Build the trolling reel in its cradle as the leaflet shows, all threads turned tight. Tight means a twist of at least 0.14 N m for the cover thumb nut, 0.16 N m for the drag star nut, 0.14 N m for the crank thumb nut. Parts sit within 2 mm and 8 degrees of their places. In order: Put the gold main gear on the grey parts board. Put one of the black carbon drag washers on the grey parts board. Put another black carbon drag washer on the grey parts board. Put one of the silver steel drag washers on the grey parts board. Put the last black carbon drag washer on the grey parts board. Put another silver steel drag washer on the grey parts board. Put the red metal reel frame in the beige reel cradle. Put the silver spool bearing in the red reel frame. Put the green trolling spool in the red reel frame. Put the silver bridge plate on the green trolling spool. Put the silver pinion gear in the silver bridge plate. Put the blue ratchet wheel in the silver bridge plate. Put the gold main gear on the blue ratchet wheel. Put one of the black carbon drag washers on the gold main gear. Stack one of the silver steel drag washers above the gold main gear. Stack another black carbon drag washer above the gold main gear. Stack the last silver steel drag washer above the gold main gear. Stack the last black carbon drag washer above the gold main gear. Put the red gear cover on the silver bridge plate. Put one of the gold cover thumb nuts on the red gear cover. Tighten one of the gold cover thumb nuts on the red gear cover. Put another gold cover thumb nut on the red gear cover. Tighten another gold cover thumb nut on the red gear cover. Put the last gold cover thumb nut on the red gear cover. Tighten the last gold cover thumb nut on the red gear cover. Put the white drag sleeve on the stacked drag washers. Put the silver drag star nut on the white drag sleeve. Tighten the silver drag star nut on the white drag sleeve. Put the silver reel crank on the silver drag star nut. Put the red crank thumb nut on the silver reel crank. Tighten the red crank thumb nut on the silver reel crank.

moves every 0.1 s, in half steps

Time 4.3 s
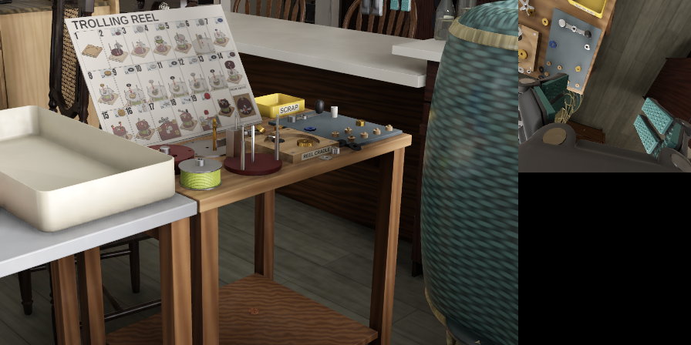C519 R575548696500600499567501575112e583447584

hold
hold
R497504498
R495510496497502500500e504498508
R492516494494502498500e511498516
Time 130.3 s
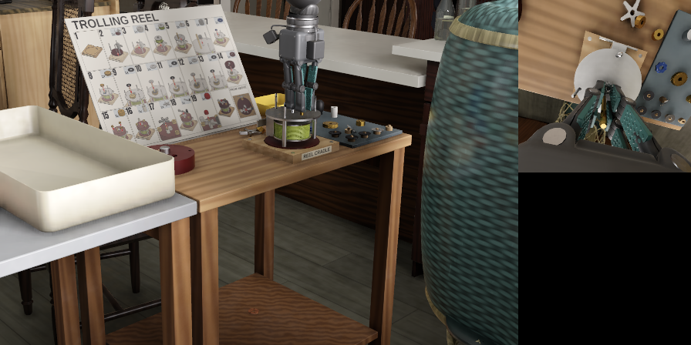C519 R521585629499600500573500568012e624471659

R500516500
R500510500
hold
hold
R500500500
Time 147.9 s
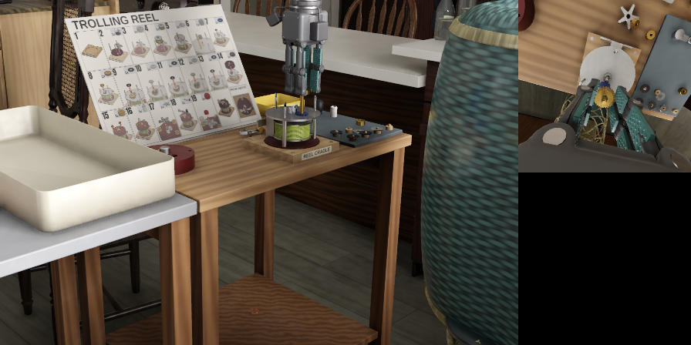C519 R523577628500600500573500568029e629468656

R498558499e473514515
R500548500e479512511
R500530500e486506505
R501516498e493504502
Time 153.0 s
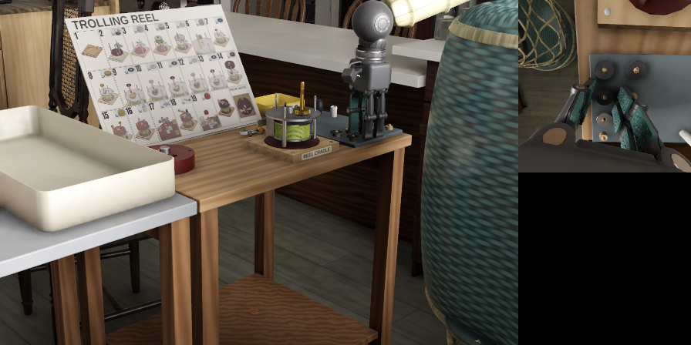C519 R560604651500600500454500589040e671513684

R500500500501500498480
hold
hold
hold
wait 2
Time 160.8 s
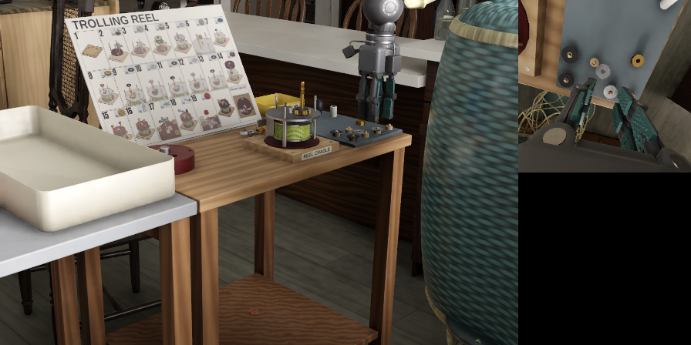C519 R566597656500600499573501568040e678496672

R506512505
hold
hold
hold
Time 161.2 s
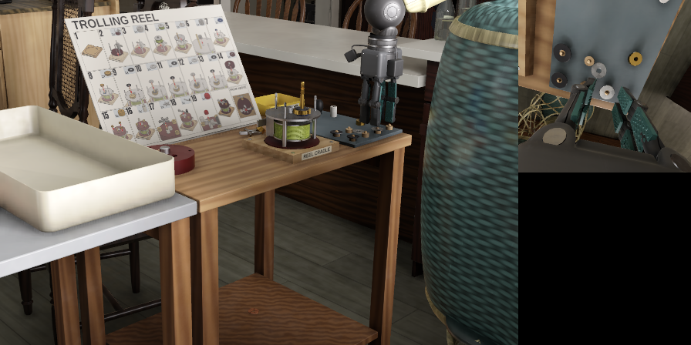C519 R567599657500600500573500568040e678497672

hold
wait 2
R500500500500516500500
R500500500500534500500
R500500500502548501500e497482490
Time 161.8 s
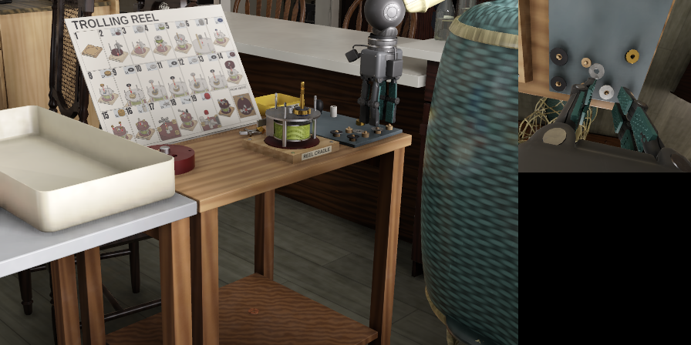C519 R567599657500600500581500559040e678495671

R502500501500558500500
R500500503500566500500e491474486
R500498503500572500500
R502498501500574500500e490468480
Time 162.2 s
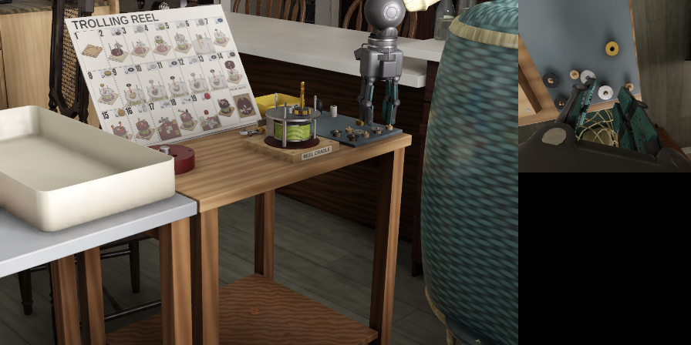C519 R567599658500600500599500515040e676490668

R502498501500574500500
R500500503500564500500e487470480
R499500502500552500500
R500500500500536500500
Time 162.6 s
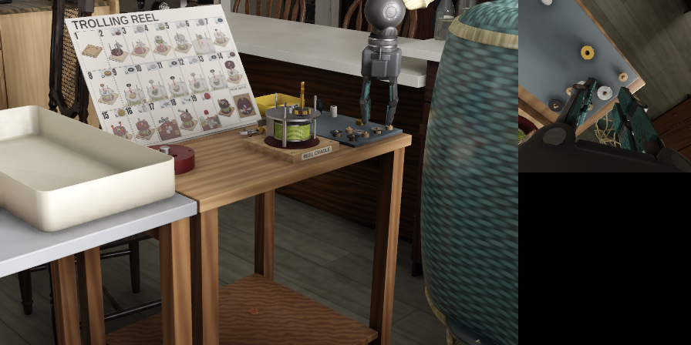C519 R568599658500600500595500468040e673483664

R500500500500522500500
R500500500500510500500
hold
hold
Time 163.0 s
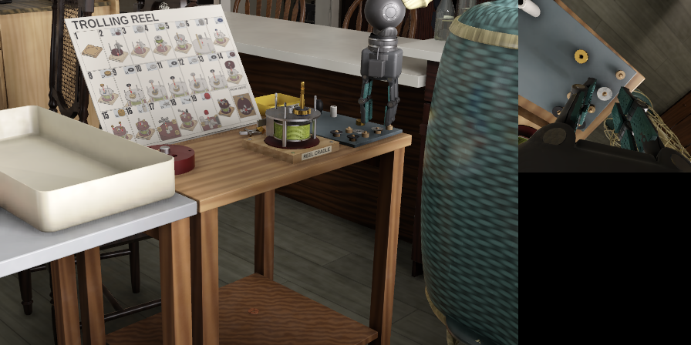C519 R568599658500600500591500458040e672481663

hold
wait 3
R500514497e498508509
R501528498e492510514
R500526500499502502500
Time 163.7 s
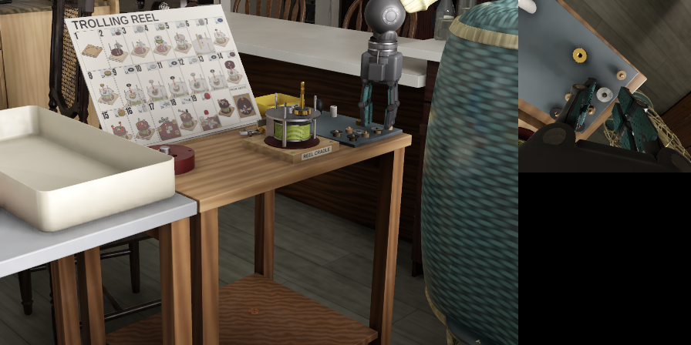C519 R568602658500600500591500458040e671483664

R500514500
hold
hold
R498500499500500500481
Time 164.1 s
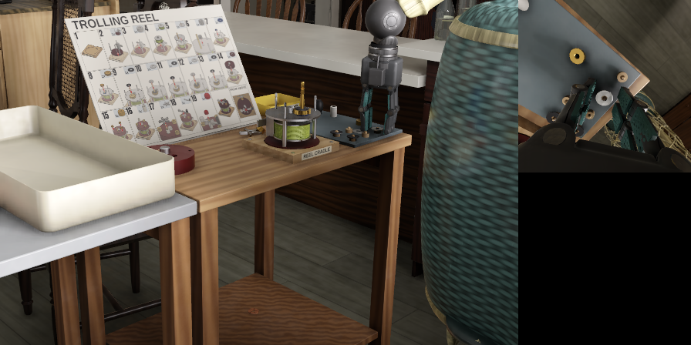C519 R568604658500600500591500458040e671483665

hold
hold
hold
hold
hold
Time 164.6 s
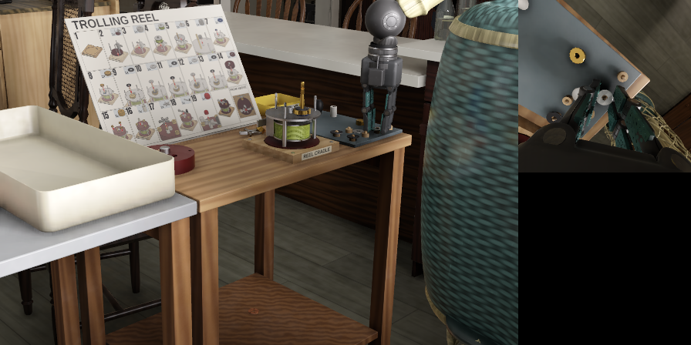C519 R568604658500600500591500458024e670483665

R500486500
R498470499501498498500
R489454492501494498500e508490489
R475444483500486500500
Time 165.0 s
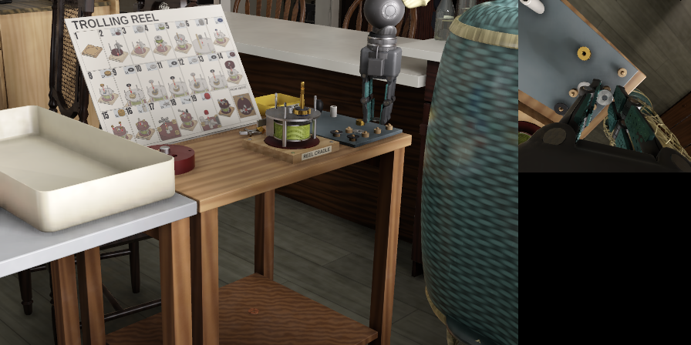C519 R566597657500600500592500461024e672482663

R458434473500476500500
R442424461500466500500e464474490
R431424452500460500500e452476494
R425430453500458500500e442478496
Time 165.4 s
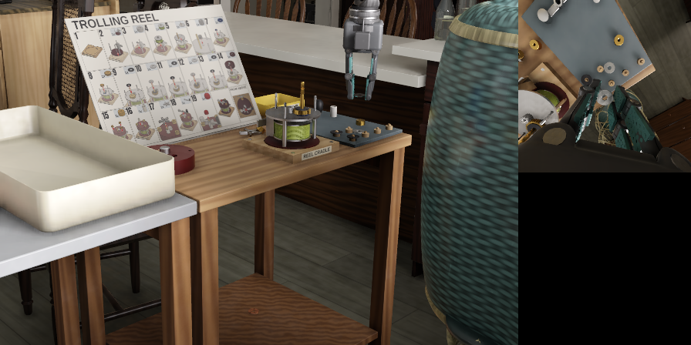C519 R554581649500600501599500485024e665476660

R422438451498456499500e436480499
R417442447497452500500e428480498
R414450444499450502500e420484497
R415460443499450502500e418488498
